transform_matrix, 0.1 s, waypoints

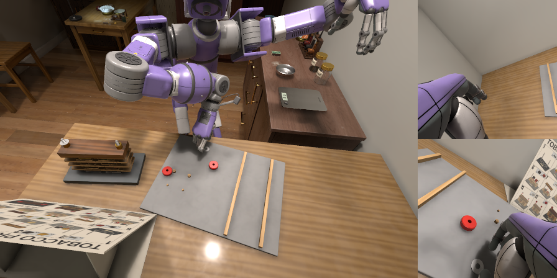R 397 -80 856, 0 0 -100, 76 -64 0, 20, tips 17 22 107, 17 71 108, 7 43 74, -10 40 66. L 419 300 1215, 0 0 -100, -100 0 0, 96, tips 15 12 123, 21 -106 124, 4 -106 125, -13 -107 122. Base. Camera 837 -227 1438, -61 22 -76, 29 96 4
right matrix: 0.644 0.765 0.001 0.397 0.765 -0.644 -0.005 -0.080 -0.003 0.004 -1.000 0.856; gripper: 0.020; thumb: 0.017 0.022 0.107; index: 0.017 0.071 0.108; middle: 0.007 0.043 0.074; ring: -0.010 0.040 0.066
left matrix: 0.001 -1.000 0.000 0.419 -1.000 -0.001 0.001 0.300 -0.001 0.000 -1.000 1.215; gripper: 0.096; thumb: 0.015 0.012 0.123; index: 0.021 -0.106 0.124; middle: 0.004 -0.106 0.125; ring: -0.013 -0.107 0.122
base: 0.000 0.000 0.000

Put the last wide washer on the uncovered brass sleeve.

right matrix: 0.643 0.766 0.000 0.396 0.766 -0.643 -0.003 -0.080 -0.002 0.002 -1.000 0.835; thumb: 0.017 0.023 0.108
left matrix: 0.002 -1.000 0.000 0.419 -1.000 -0.002 0.001 0.300 -0.001 0.000 -1.000 1.215
base: 0.001 0.000 0.000
